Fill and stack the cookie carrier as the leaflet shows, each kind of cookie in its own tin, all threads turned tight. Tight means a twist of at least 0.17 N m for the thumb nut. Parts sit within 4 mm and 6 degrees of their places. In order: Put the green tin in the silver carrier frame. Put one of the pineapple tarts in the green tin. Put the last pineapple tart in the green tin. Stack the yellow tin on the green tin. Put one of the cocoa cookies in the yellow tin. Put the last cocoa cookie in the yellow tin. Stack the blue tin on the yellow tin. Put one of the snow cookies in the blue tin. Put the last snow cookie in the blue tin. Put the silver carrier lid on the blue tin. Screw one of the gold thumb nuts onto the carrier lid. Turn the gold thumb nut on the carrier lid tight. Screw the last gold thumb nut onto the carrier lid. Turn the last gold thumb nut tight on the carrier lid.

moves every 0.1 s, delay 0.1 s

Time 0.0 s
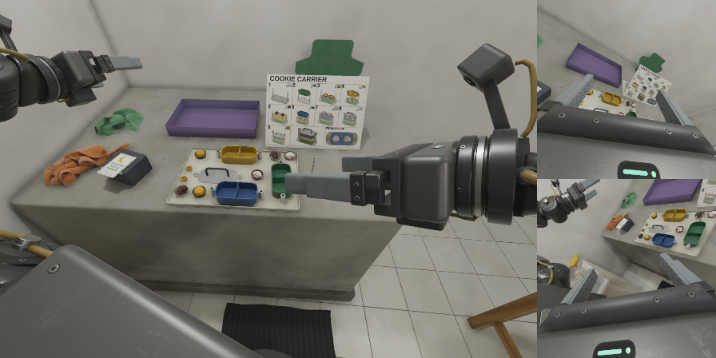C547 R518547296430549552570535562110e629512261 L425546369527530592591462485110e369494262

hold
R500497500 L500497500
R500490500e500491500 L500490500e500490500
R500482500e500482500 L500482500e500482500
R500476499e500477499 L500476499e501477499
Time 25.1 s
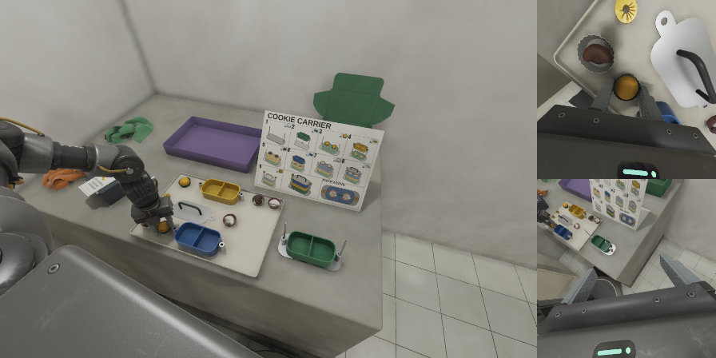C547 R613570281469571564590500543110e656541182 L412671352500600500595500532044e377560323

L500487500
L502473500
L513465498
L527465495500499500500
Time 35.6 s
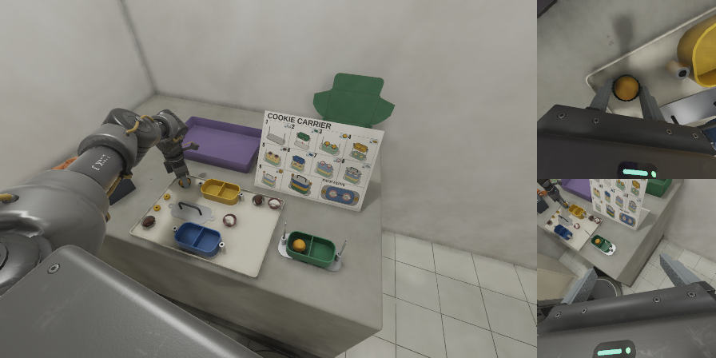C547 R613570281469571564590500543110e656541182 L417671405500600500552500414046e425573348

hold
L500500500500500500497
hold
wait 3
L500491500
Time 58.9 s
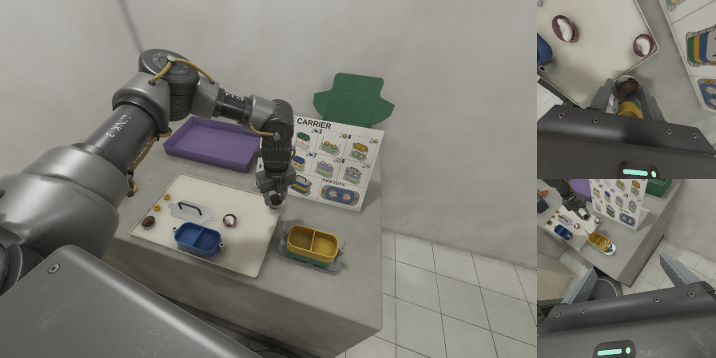C547 R613570281469571564590500543110e656541182 L509643359500600500592500539047e456545353

L528475461500497501500e528483494
L528478462499497500500e528484493
L526484463499497500500
L520503471
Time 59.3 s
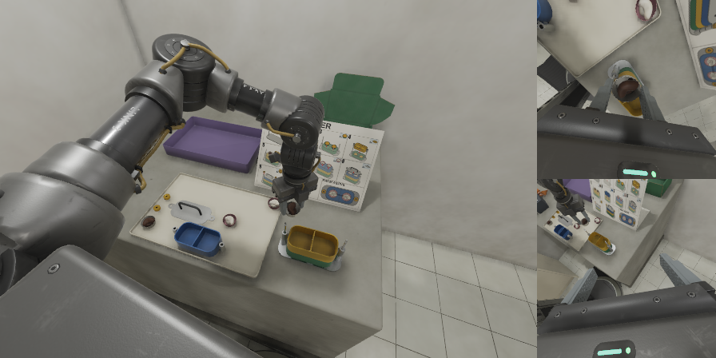C547 R613570281469571564590500543110e656541182 L521633343500600500590500543047e466539351

L514522481500498500500
L506533491
L502535498
L499530501
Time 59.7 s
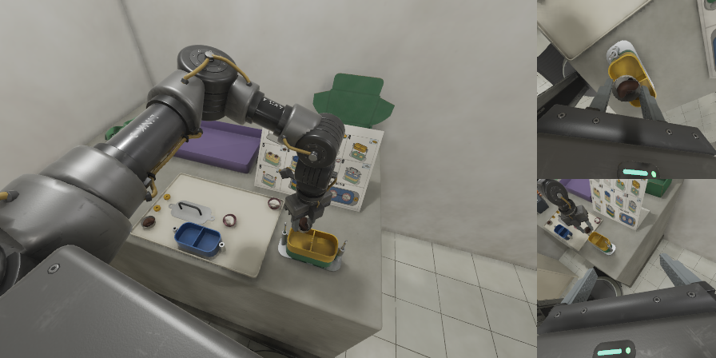C547 R613571281469571564590500543110e656541182 L527639334499600500589500545047e475545349

L499523500
L500512499
hold
L500500500
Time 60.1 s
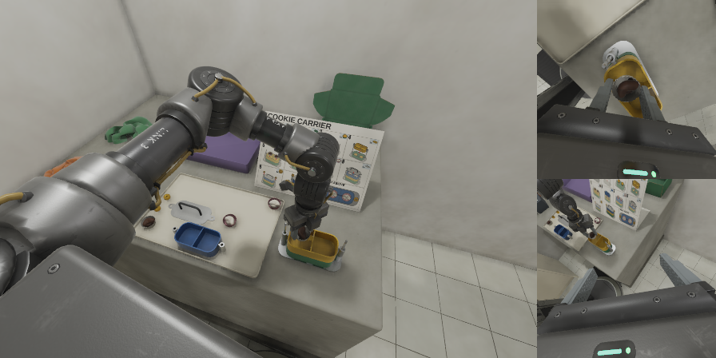C547 R613570281469571564590500543110e656541182 L527649334500600500589500545047e476552348

hold
hold
L499507500
L499514501
L500518500
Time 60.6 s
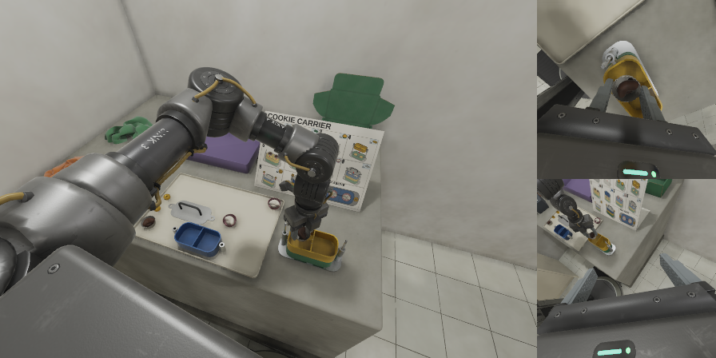C547 R613570281469571564590500543110e656541182 L527650334500600500589500545047e476553348

L500517500
L500517500
L500516500500500500504
L500510500
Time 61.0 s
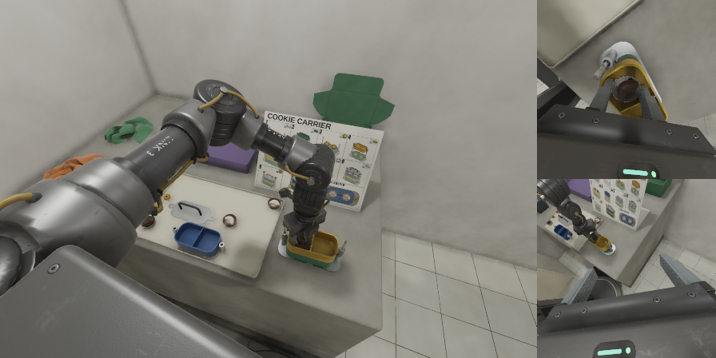C547 R613570281469571564590500543110e656541182 L527658334500600500589500545047e476558348

hold
hold
L499500500
hold
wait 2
